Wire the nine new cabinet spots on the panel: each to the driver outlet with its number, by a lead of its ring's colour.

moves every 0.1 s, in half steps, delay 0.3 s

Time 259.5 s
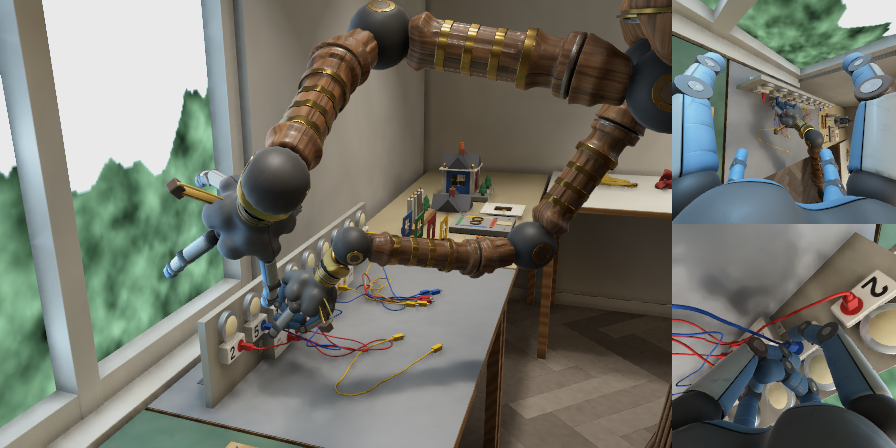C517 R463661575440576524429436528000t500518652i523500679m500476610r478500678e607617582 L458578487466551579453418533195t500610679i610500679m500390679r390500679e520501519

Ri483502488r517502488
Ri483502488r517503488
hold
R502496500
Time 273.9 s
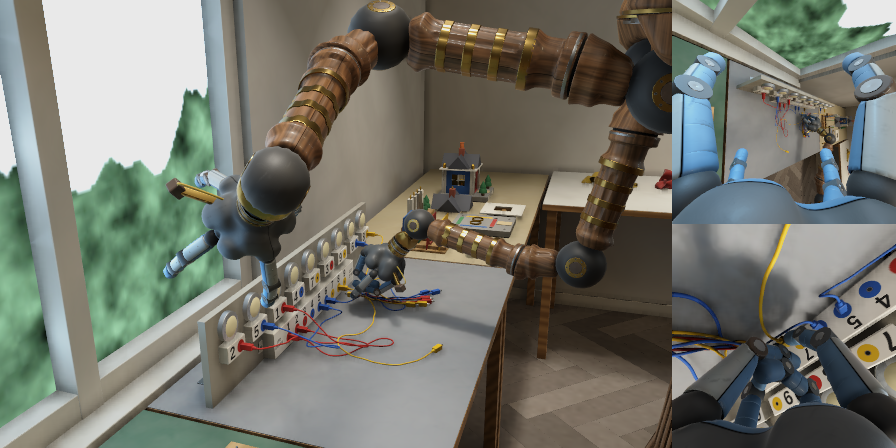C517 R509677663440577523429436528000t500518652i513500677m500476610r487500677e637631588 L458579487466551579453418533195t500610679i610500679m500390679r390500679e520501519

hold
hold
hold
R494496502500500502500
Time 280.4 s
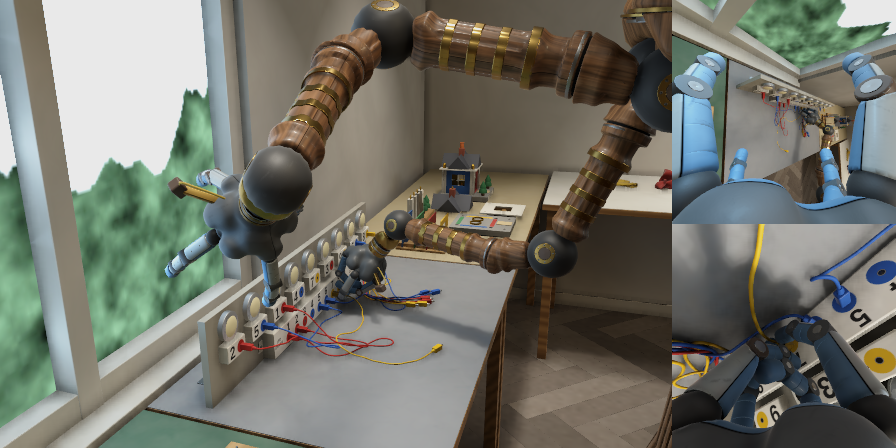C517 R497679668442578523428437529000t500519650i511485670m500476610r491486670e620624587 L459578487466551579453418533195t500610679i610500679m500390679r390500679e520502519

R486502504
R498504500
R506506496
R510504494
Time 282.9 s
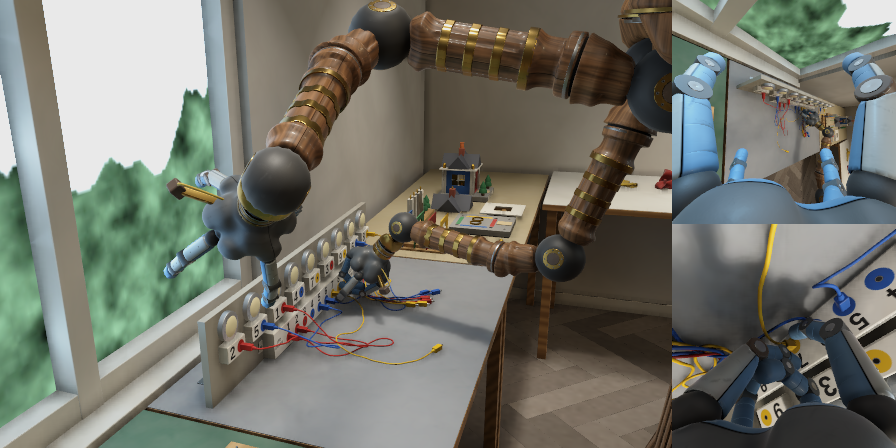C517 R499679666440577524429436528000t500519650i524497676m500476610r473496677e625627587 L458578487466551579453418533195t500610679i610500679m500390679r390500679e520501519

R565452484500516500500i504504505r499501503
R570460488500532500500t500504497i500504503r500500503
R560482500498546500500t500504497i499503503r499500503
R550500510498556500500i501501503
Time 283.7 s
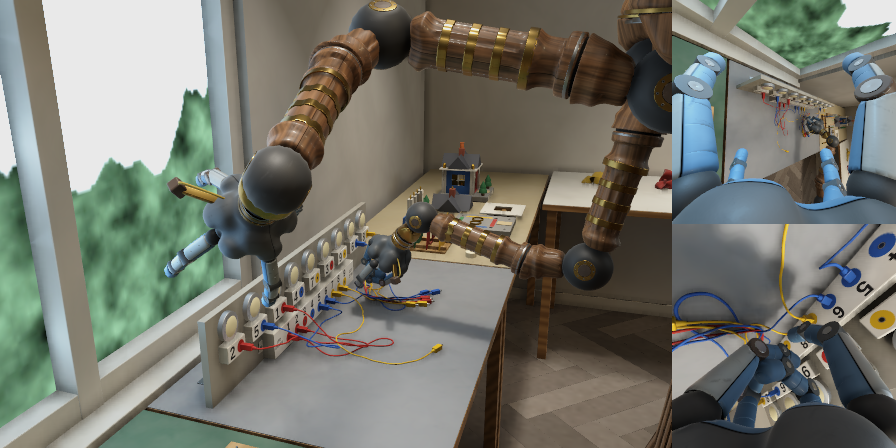C517 R516670665449577539440436547000t500518653i521499677m500476610r478500677e641632585 L458578487466551579453418533195t500610679i610500679m500390679r390500679e520501519

R548502514502562498500e443480462
R546502516502562498500e433474460
R546504514500562498500t500504496
R546502516500562498500t500504497
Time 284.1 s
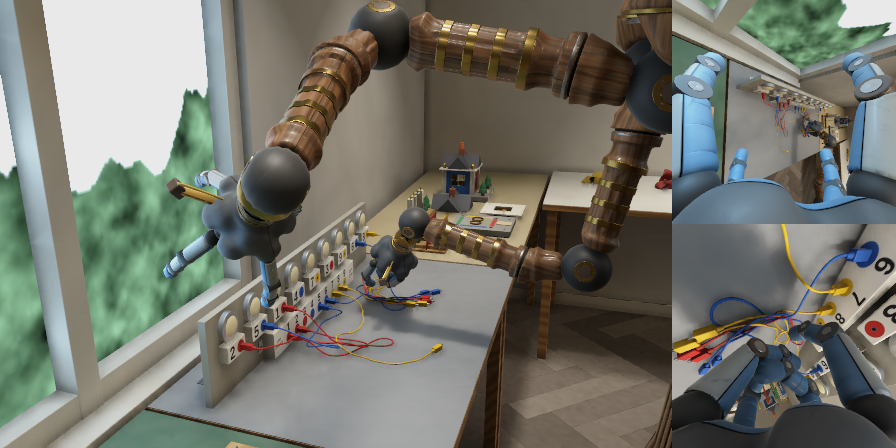C517 R528671669475577559471436572000t500519650i523499679m500476610r477500678e638631581 L458578487466551579453418533195t500610679i610500679m500390679r390500679e520501519

R546502516500562498500t500504497
R545502518500562500500t500504497
R545502518500562500500t500504498
R545502520500560498500t500504496
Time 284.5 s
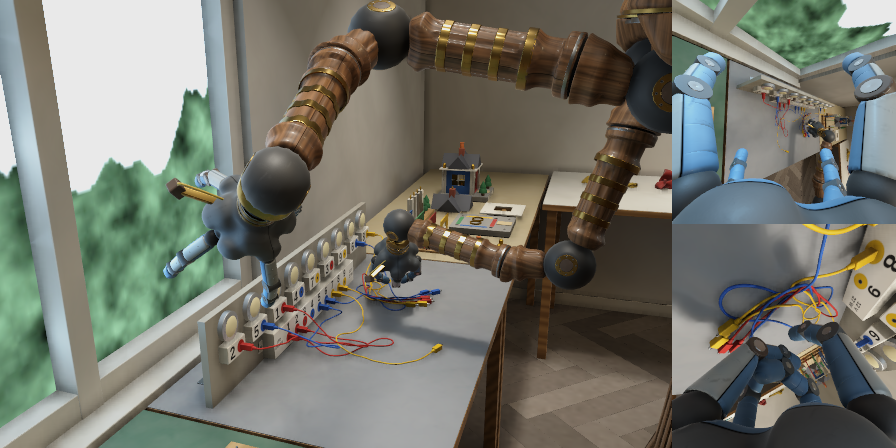C517 R538671672505577564506436577000t500518651i523499679m500476610r477500678e625625574 L458578487466551579453418533195t500610679i610500679m500390679r390500679e520501519

R547502520500560498500t500505493
R541502517500554500500
R532500513500540500500e445464524
R522500509500526498500i499501500e463474519
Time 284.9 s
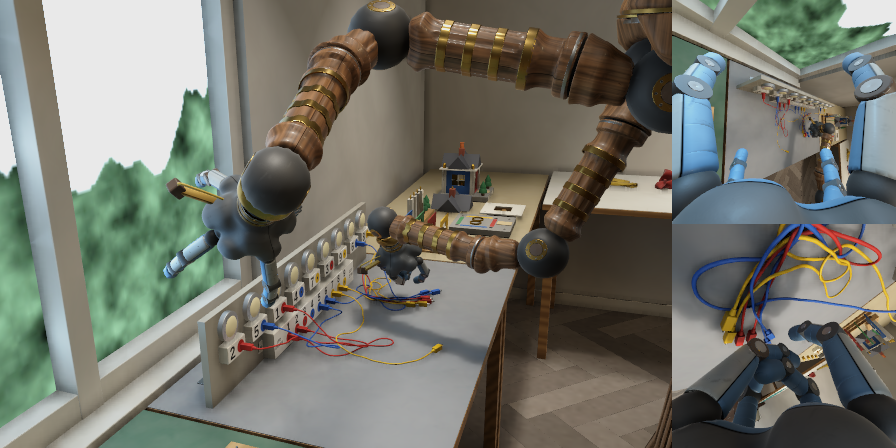C517 R549672676533577555540436566000t500517654i523499679m500476610r477500678e610618575 L458578487466551579453418533195t500610679i610500679m500390679r390500679e520501519

R510502502e482488513
R504504500500502500500
Rt500504496
R504502502t500504497
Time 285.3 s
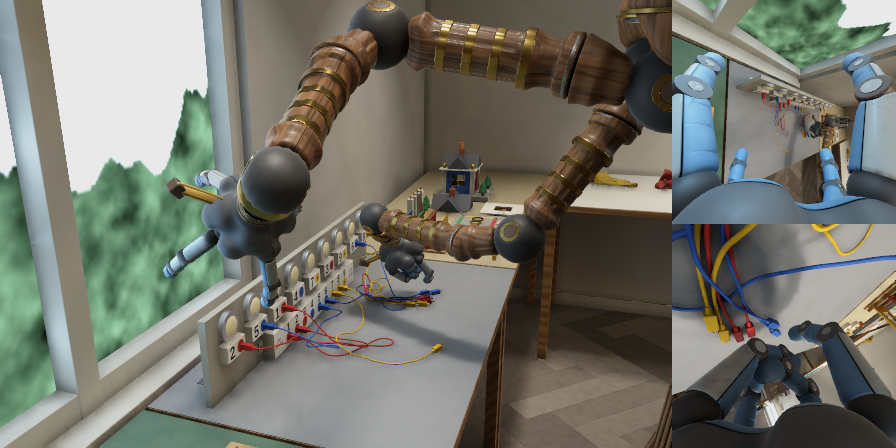C517 R556672679549577541558436550000t500519650i523500679m500476610r477500678e599611579 L458578487466551579453418533195t500610679i610500679m500390679r390500679e520501519

Rt500504497
Rt500504497
Rt500504498
Rt500504496
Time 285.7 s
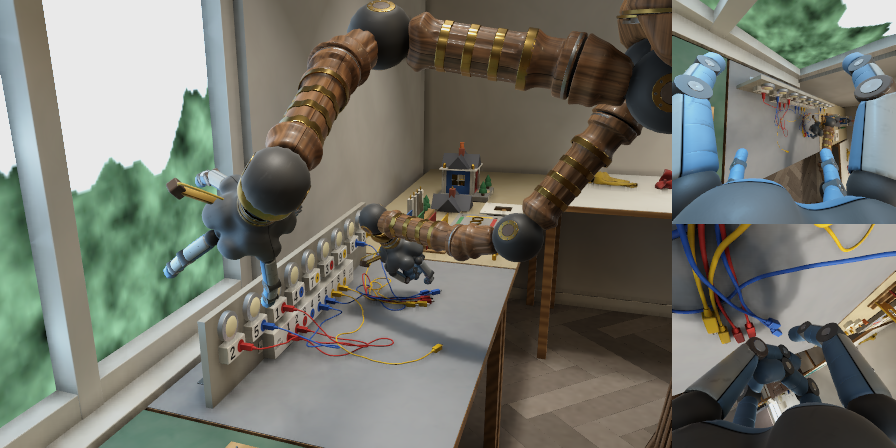C517 R557673679550577541559436549000t500518651i522500679m500476610r477500678e599611580 L458578487466551579453418533195t500610679i610500679m500390679r390500679e520501519

R502504500t500505493
R504516498500502500500
R504528498500504500500
R504540498500506502500
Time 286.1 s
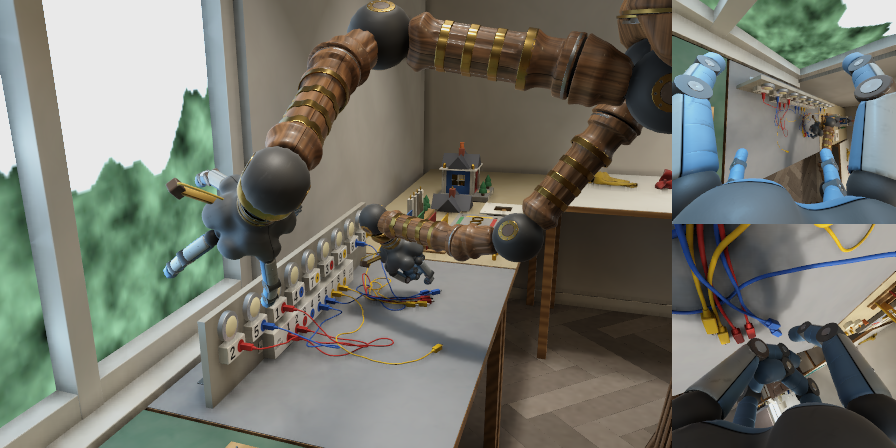C517 R557673679550577541559436549000t500517654i522500679m500476610r477500678e599611580 L458578487466551579453418533195t500610679i610500679m500390679r390500679e520501519

R504540498
R504528500
R502514500t500504496
Rt500504497r500499502
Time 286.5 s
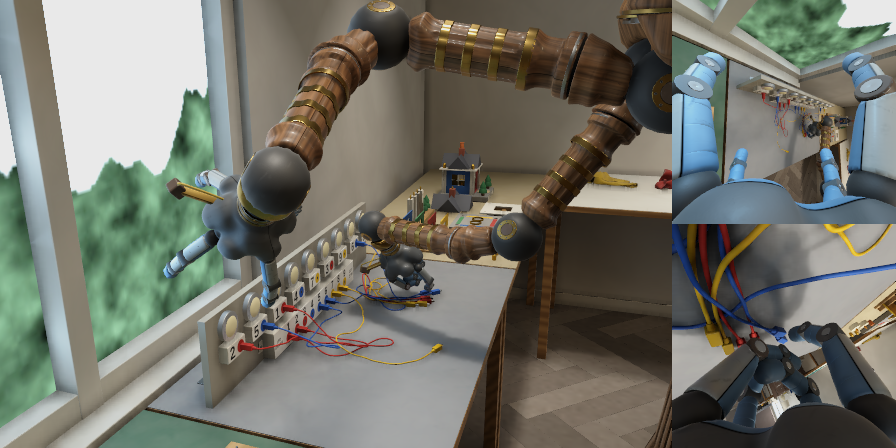C517 R557679678551577540560436547000t500519650i522500679m500476610r477500678e599611581 L458578487466551579453418533195t500610679i610500679m500390679r390500679e520501519

Rt500504497r498496503
Rt500504497r497494503
Rt500504497r496493502
Ri492500500r495495501
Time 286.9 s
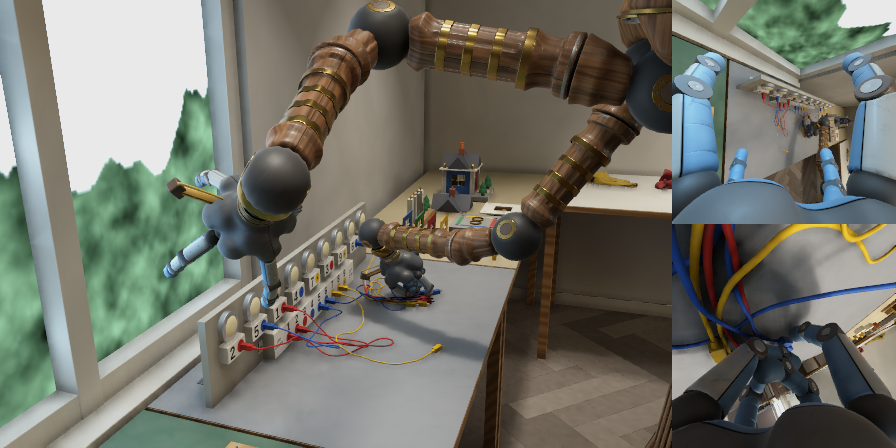C517 R557683678551577539560436547000t500518651i522500679m500476610r479502677e599611582 L458578487466551579453418533195t500610679i610500679m500390679r390500679e520501519

Rt500505494i487500496r505498500
Rt500505492i486500494r515499494
Rt500505493i484500492
Ri485500492
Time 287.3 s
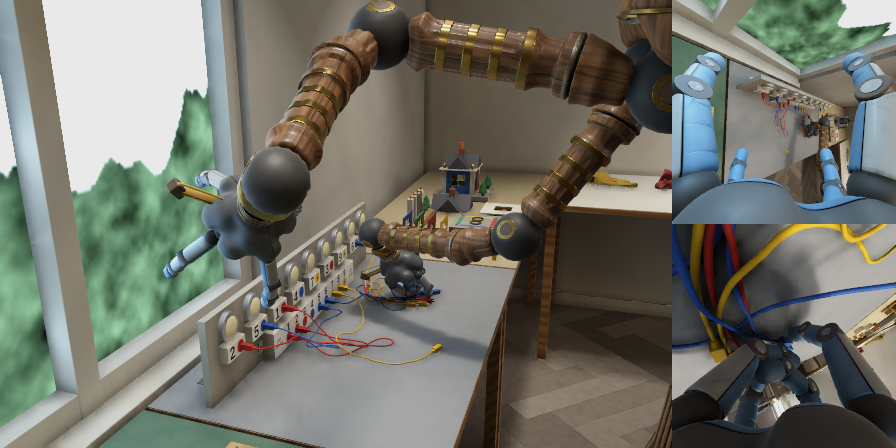C517 R557683678551577539560436547000t500518653i521500679m500476610r478500680e599611582 L458578487466551579453418533195t500610679i610500679m500390679r390500679e520501519

Ri485499492r510499495
R504500500t500504496r511499495
Ri487500492
Rt500504497r512499494
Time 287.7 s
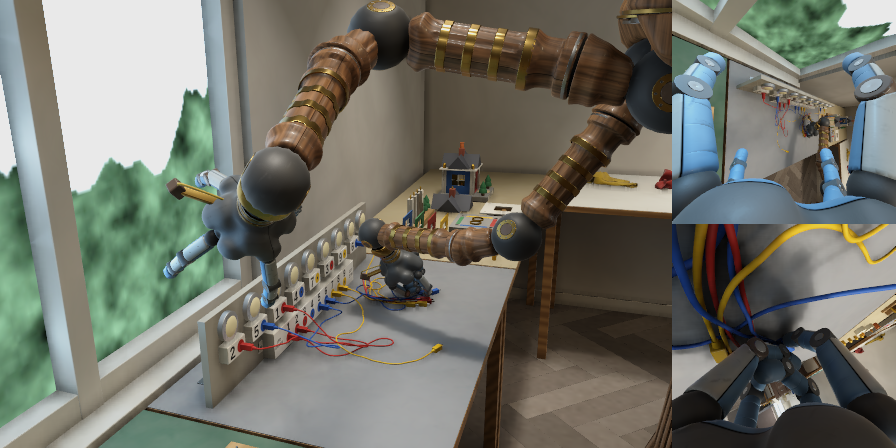C517 R557683678551577539560436547000t500519650i510500676m500476610r483500679e599611582 L458578487466551579453418533195t500610679i610500679m500390679r390500679e520501519

hold
Rt500504498
hold
hold
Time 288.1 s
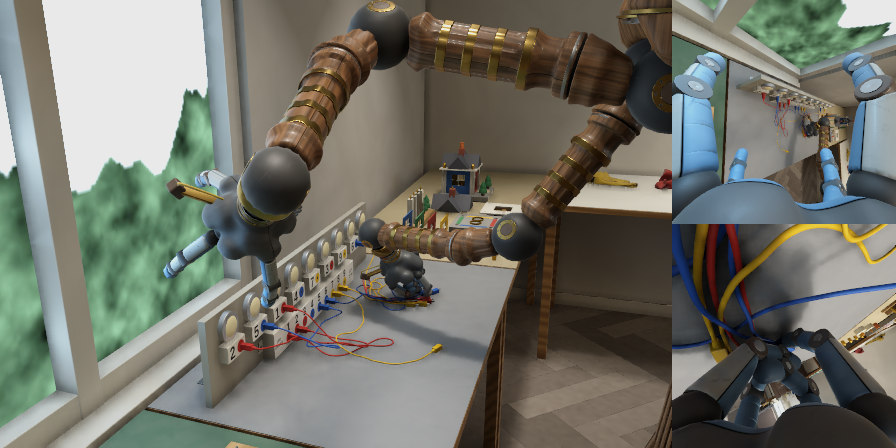C517 R557683678550577539561436547000t500518651i510500676m500476610r482500679e599611582 L458578487466551579453418533195t500610679i610500679m500390679r390500679e520501519

R504492502
R504482502
R502468500
R502460500
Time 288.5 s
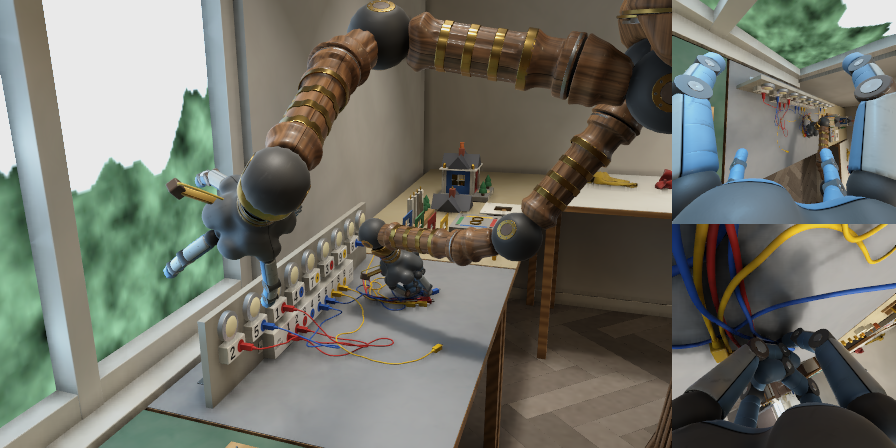C517 R557683678550577539561436547000t500518653i510500676m500476610r482500679e599611582 L458578487466551579453418533195t500610679i610500679m500390679r390500679e520501519

R502464500
R502476500
R502488500
hold
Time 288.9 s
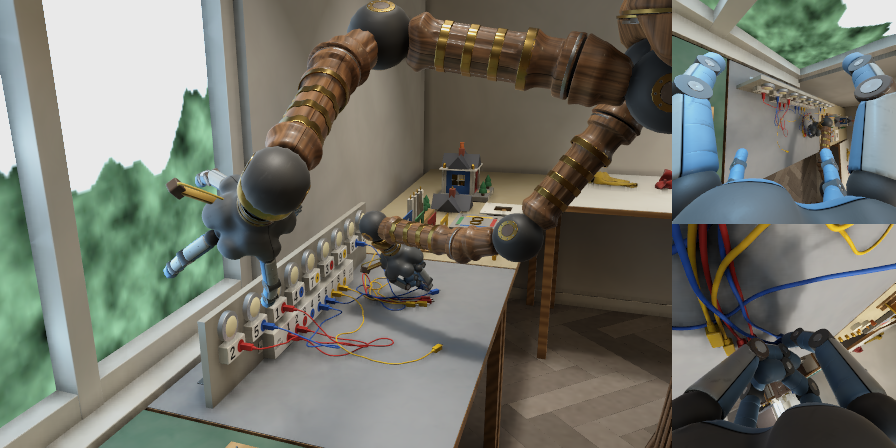C517 R557677678550577539561436547000t500518653i509500676m500476610r482500679e599611581 L458578487466551579453418533195t500610679i610500679m500390679r390500679e520501519

hold
hold
hold
Rt500505493i482500487r519500489
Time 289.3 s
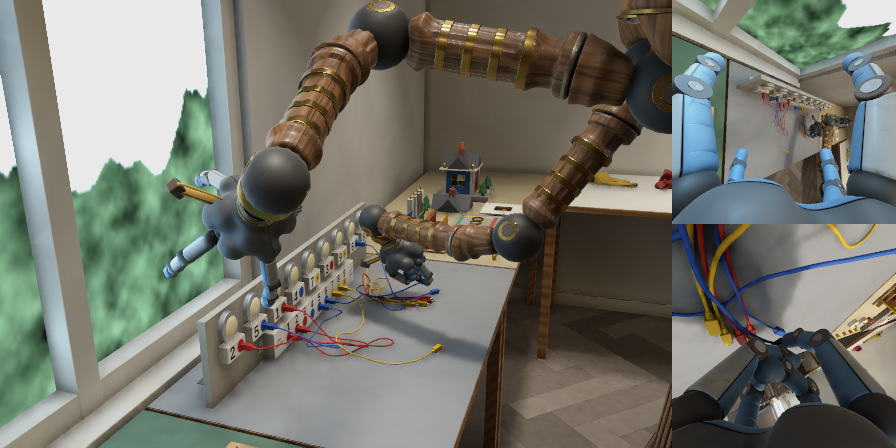C517 R557674678550577539561436547000t500518653i509500676m500476610r482500679e599611580 L458578487466551579453418533195t500610679i610500679m500390679r390500679e520501519

hold
Ri483500488
hold
hold
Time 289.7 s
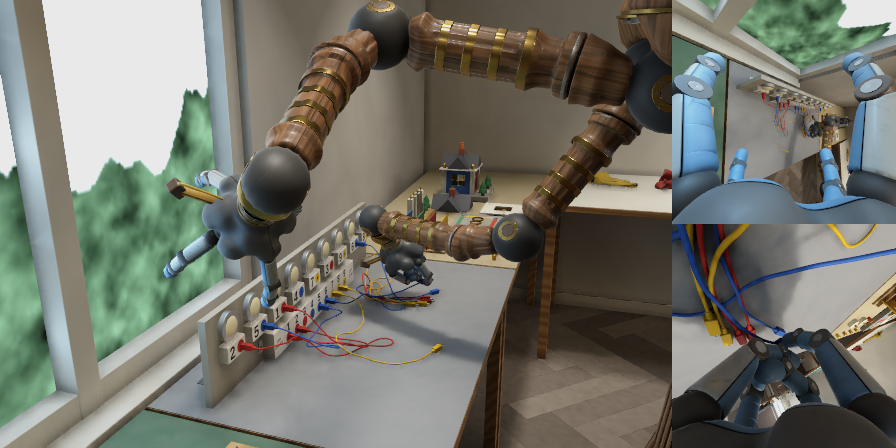C517 R557674678550577539561436547000t500518653i509500676m500477610r482500679e599611580 L458578487466551579453418533195t500610679i610500679m500390679r390500679e520501519

Ri484501489
Rt500504496
hold
hold
R496486494500494500500
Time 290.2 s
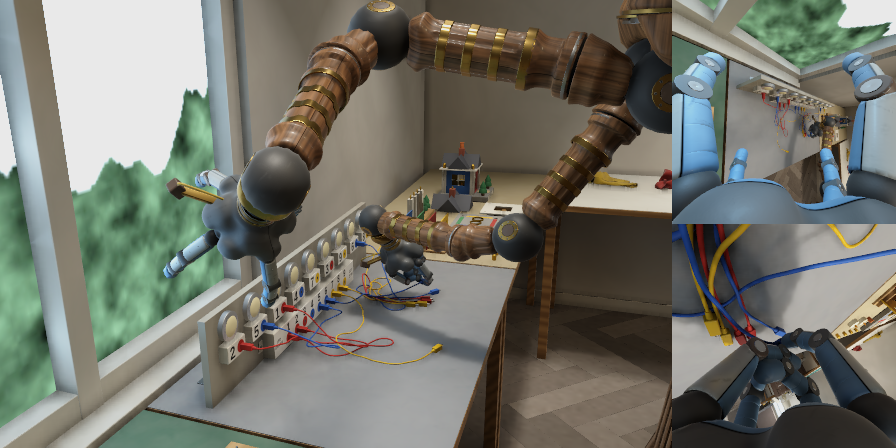C517 R557674678550577539561436547000t500519651i509500675m500476610r482500679e599611580 L458578487466551579453418533195t500610679i610500679m500390679r390500679e520501519

R486478486500484500500e505500480
R473484469500466500500e525514465
R461494457500452500500e547528460
R458498451500446500500
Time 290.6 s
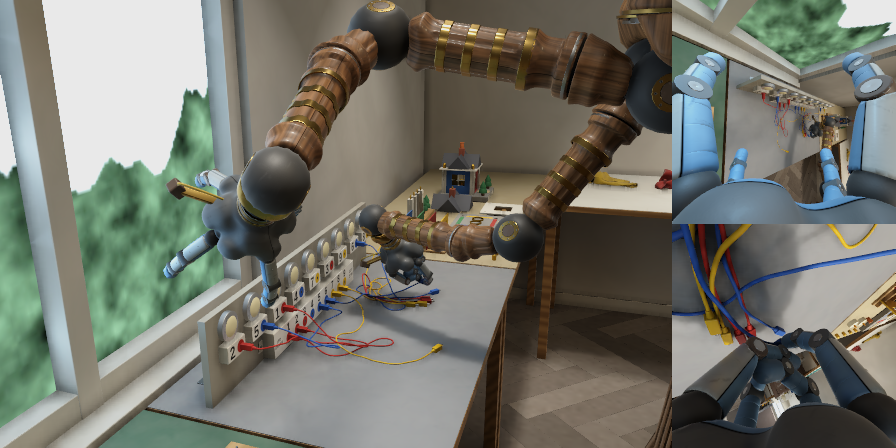C517 R557673678550577540560436548000t500518652i509500675m500476610r482500679e600611579 L458578487466551579453418533195t500610679i610500679m500390679r390500679e520501519

R456500452500444500500
R458502453500446500500
R458500453500446500500
R455500454500444500500
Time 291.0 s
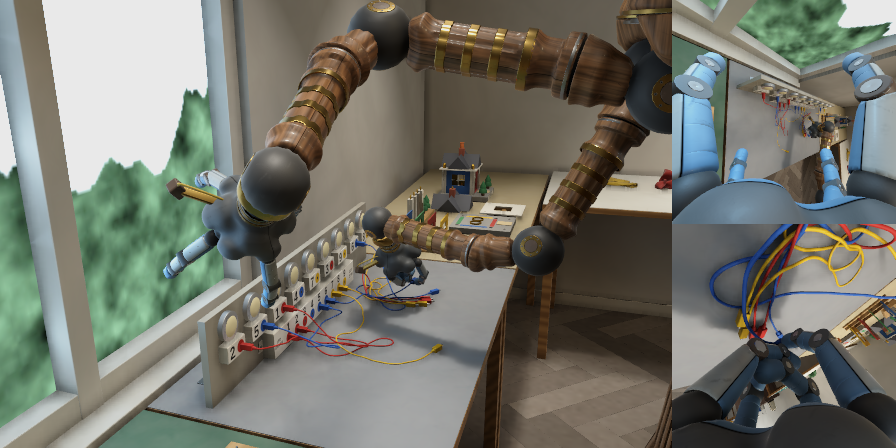C517 R549671670537577552544436563000t500518651i509500675m500476610r482500679e610617571 L458579487466551579453418533195t500610679i610500679m500390679r390500679e520501519

R457500457500446500500
R457500457498446500500
R457500457498444500500
R455500456500444502500
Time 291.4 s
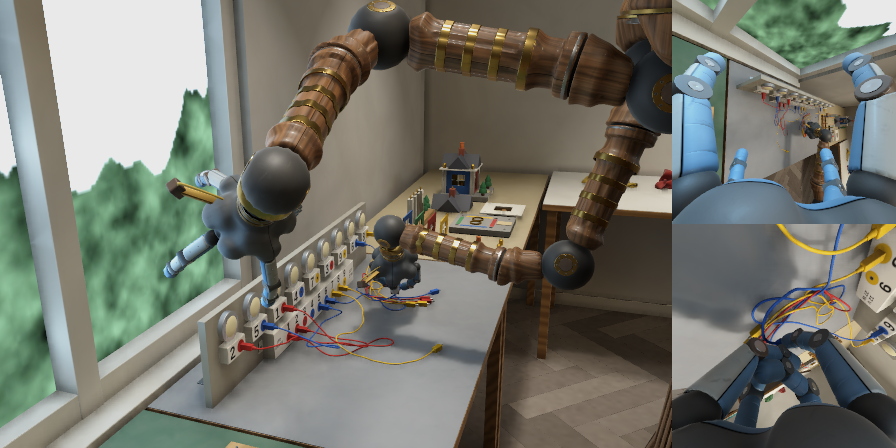C517 R538671660512576563513435575000t500518651i509500675m500476610r482500679e626625570 L458578487467551579453418533195t500610679i610500679m500390679r390500679e520501519

R455500458500446502500
R455500458498444502500e531510519
R455500458498444500500
R455498460498444502500
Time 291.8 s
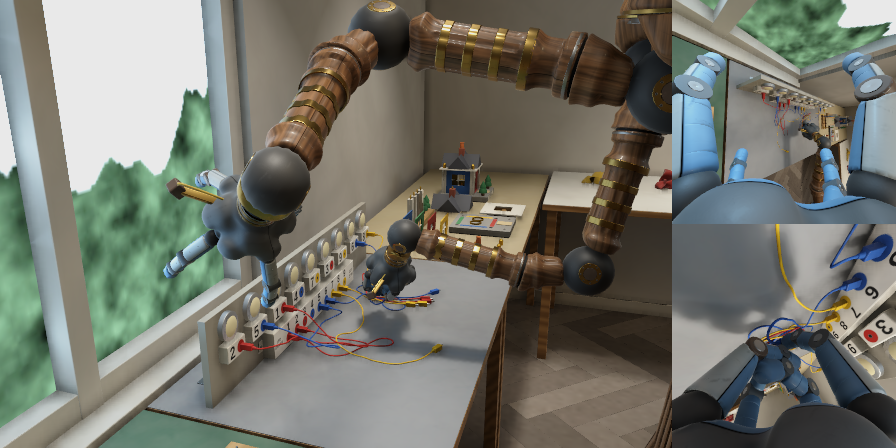C517 R525671648481576562477435573000t500518652i509500675m500476610r482500679e638630575 L458578487466551579453418533195t500610679i610500679m500390679r390500679e520501519

R457500463498444502500
R455500460498444502500
R453502464498448502500
R447518478498458502500
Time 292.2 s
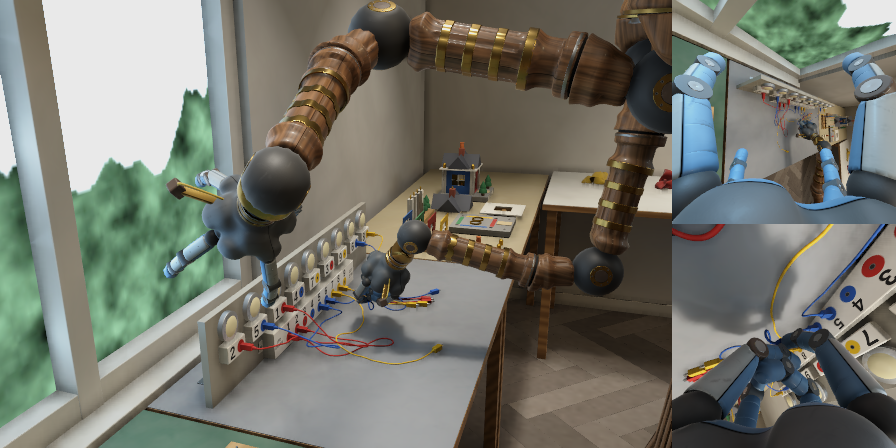C517 R514671638458577548448436557000t500518651i509500675m500476610r482500679e645632579 L458578487466551579453418533195t500610679i610500679m500390679r390500679e520501519

R444532494500468500500
R456528507
R470516511498496502500
R484508509
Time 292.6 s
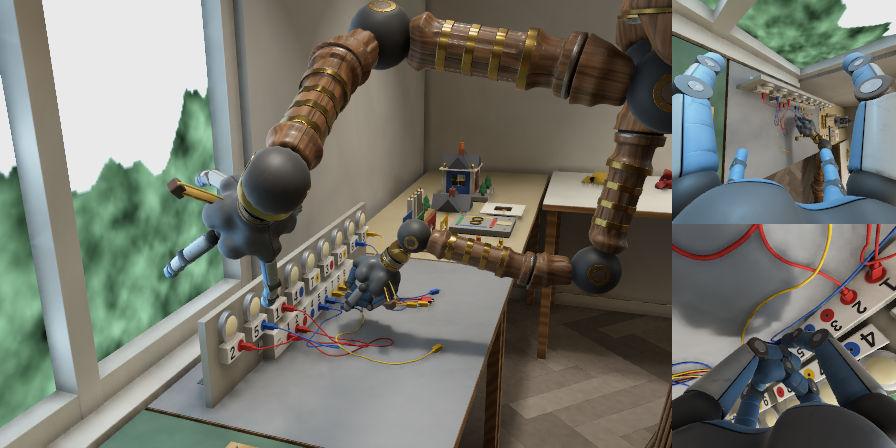C517 R502673629443577529431436533000t500518651i509499675m500476610r482501679e643632580 L458578487466551579453418533195t500610679i610500679m500390679r390500679e520501519

R494500506
R500498504
hold
hold
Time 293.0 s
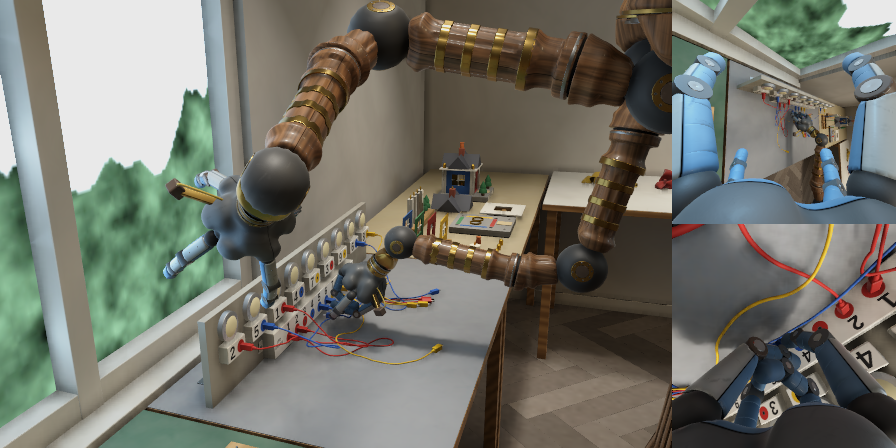C517 R494678630441577524429436528000t500518652i509499675m500476610r482501679e635629578 L458579487466551579453418533195t500610679i610500679m500390679r390500679e520501519

hold
R492500496502524506500e483490473
R480500493504542510500
R476498495504530506500
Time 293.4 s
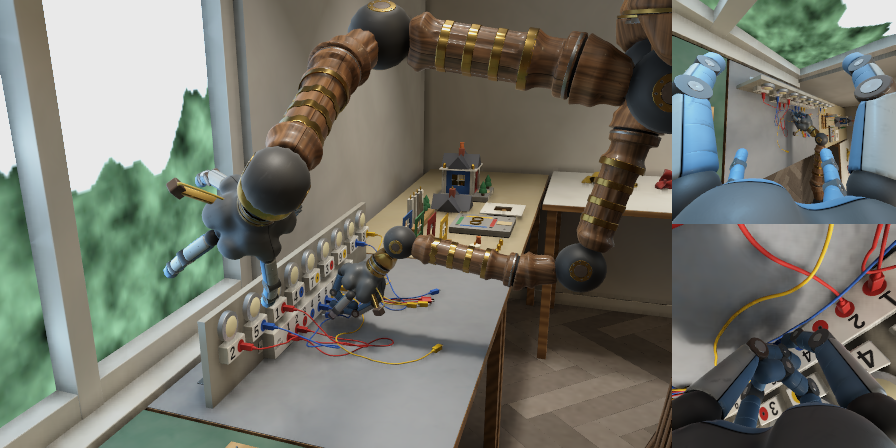C517 R494678630440577524429436528000t500518651i509499675m500476610r482501679e634629578 L458578487466551579453418533195t500610679i610500679m500390679r390500679e520501519

R478498507502512502500
R482498511
R486498510
R488498508
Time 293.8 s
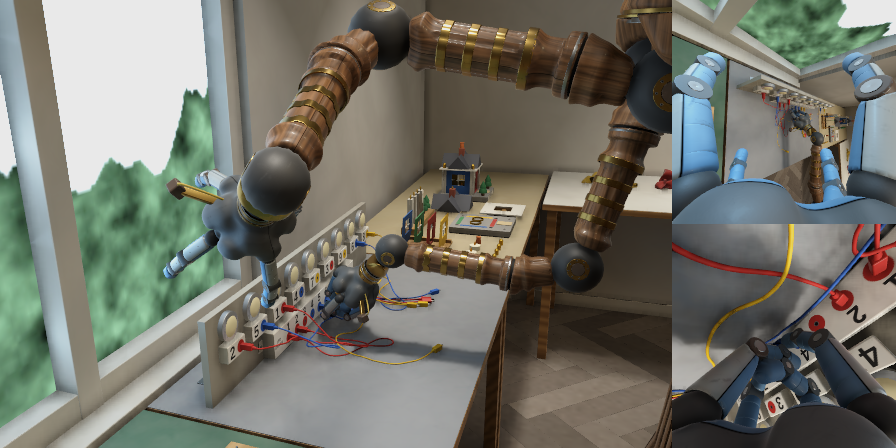C517 R489678630443573537439432541000t500518651i508499675m500476610r482501679e630627572 L458579487466551579453418533195t500610679i610500679m500390679r390500679e520501519

R490496504
R490498506
R488500506
hold
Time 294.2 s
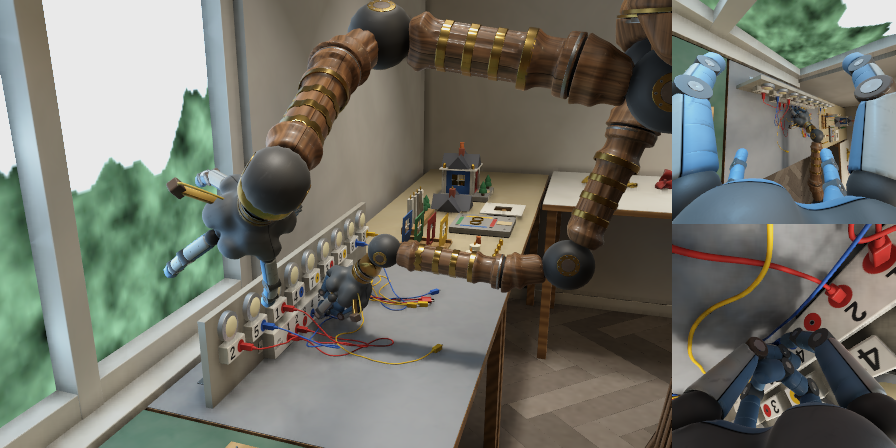C517 R486678632444573538439432541000t500518651i508498674m500476610r482499679e625625571 L458578487466551579453418533195t500610679i610500679m500390679r390500679e520501519

hold
hold
hold
hold
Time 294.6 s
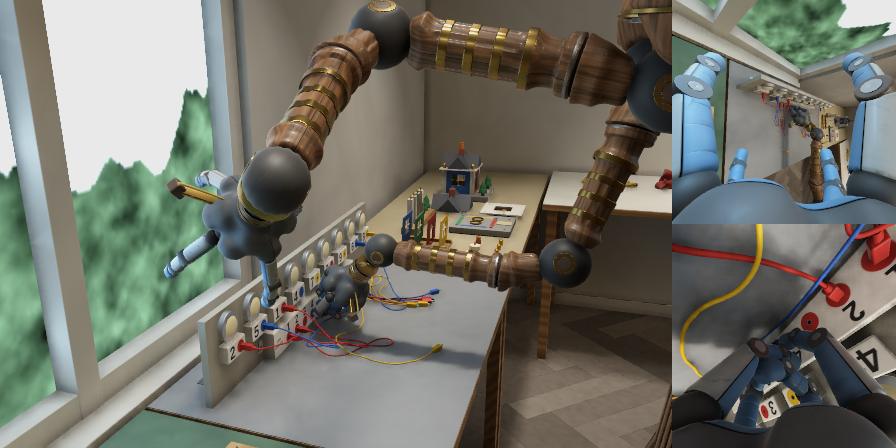C517 R484678632444574538439432541000t500518651i506496672m500476610r481499680e622623570 L458578487466551579453418533195t500610679i610500679m500390679r390500679e520501519

hold
hold
Rt500504497i509500501r491501500
Rr491502500
Rt500504498i509500501r491503500
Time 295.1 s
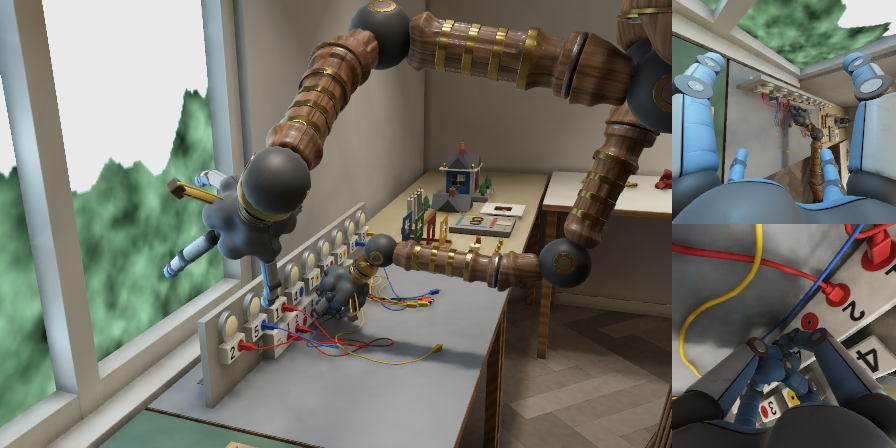C517 R484678633444574538439432541000t500518651i506496672m500476610r480499680e622624570 L458578487466551579453418533195t500610679i610500679m500390679r390500679e520501519

Rt500504496i510501501r497501499
Rt500505493i511502504r503499499
Ri508503505r505499499
Ri503502504
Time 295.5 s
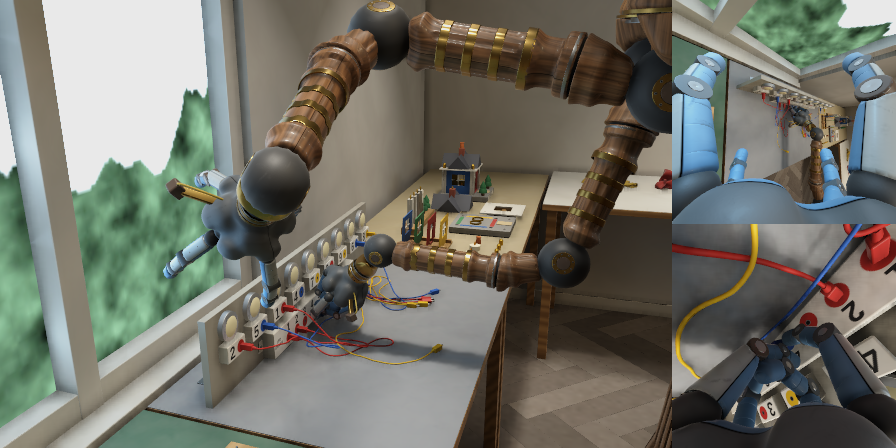C517 R483678633443573538439432541000t500517653i514496673m500476610r472502680e622623570 L458579487466551579453418533195t500610679i610500679m500390679r390500679e520501519

Ri500502503r503499500
hold
hold
hold
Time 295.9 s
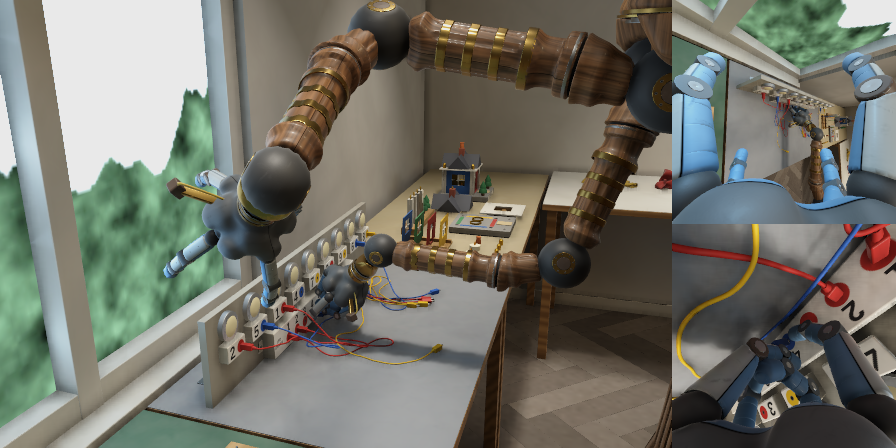C517 R484678633443573538439432541000t500519650i523499678m500476610r476501679e622623570 L458578487466551579453418533195t500610679i610500679m500390679r390500679e520501519

R508500502498494498500t500504497r502500500
R514502502498486498500r503500500
R520502505498480496500t500504498
R522502505498478496500r500500499
R520502505498480496500r499500500
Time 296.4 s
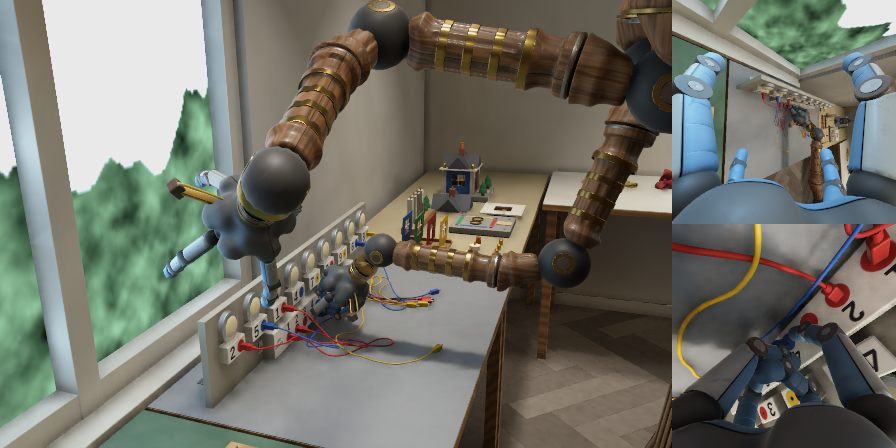C517 R484678633443574536438433540000t500518651i522500679m500476610r477500679e622624571 L458578487466551579453418533195t500610679i610500679m500390679r390500679e520501519

R516502505498484496500t500505493
R510500502498490498500
hold
hold
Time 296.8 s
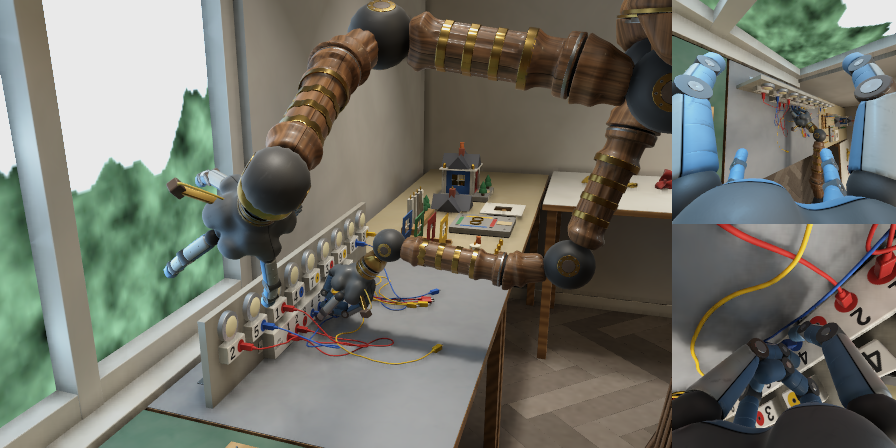C517 R488679633441576527430435531000t500518653i522500679m500477610r479500679e627626576 L458578487466551579453418533195t500610679i610500679m500390679r390500679e520501519

Ri491500499r509500499
Ri482500490r519500490
Rt500504496i481500489r519500489
Rt500504496i482500488r518500488
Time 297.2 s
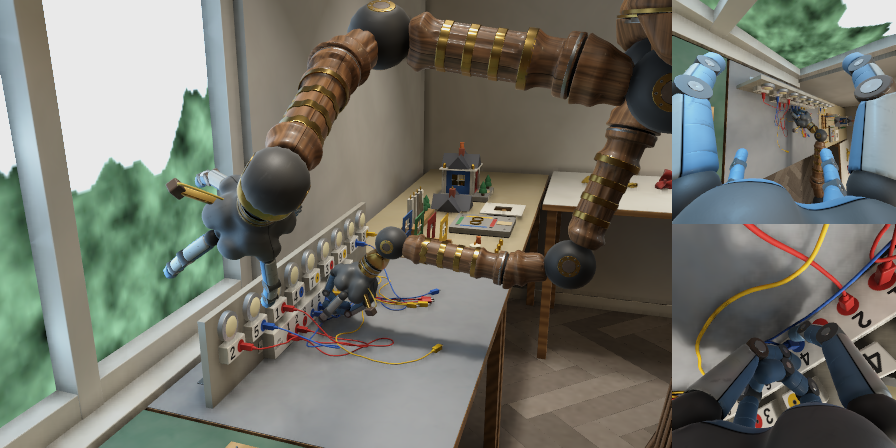C517 R489679633441577524428436528000t500519650i522500679m500476610r478500679e628627577 L458578487466551579453418533195t500610679i610500679m500390679r390500679e520501519

Rt500504497i483501488r518499488
Rt500504498i483502488
Rt500504498r517499488
Rt500504496
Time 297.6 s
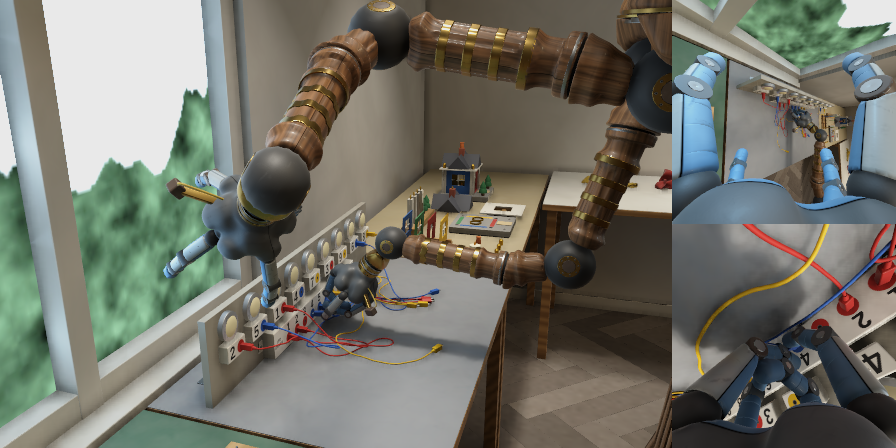C517 R489679633441577523428436528000t500518651i511499674m500476610r489501674e628627577 L458578487466551579453418533195t500610679i610500679m500390679r390500679e520501519

Rt500505493
hold
hold
R494500500500502502500
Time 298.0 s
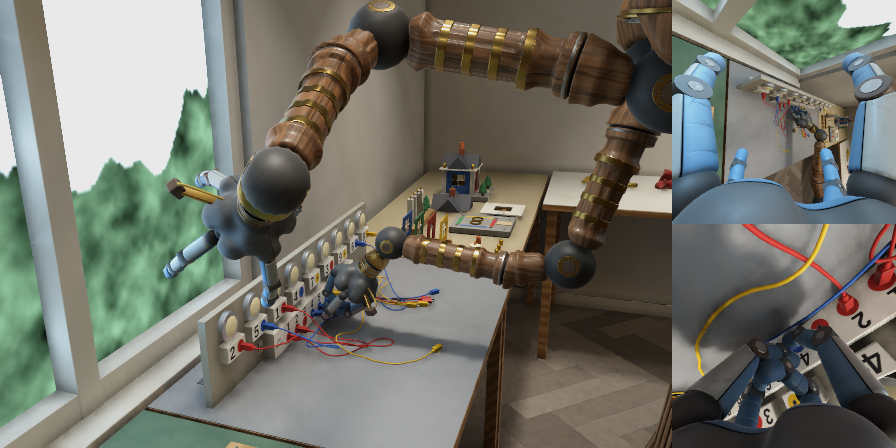C517 R489679633441577523428436528000t500517654i511499674m500476610r490501674e628627577 L458578487466551579453418533195t500610679i610500679m500390679r390500679e520501519

R486500500
R480498503
R474496509
R472494511t500504496i484508489r516505489
